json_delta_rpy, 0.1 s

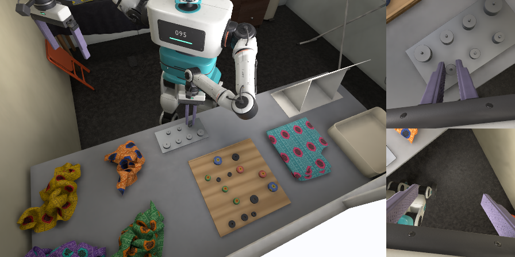R 385 -356 424, 0 0 -100, 0 -100 0, 128. L 291 107 49, 39 12 -91, 29 -96 0, 22. Base. Camera 858 283 954, -50 -14 -85, -34 94 5

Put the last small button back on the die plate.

{"left": {"position": {"x": 0.1, "y": 0.1, "z": -3.6}, "grip": 0.12}}
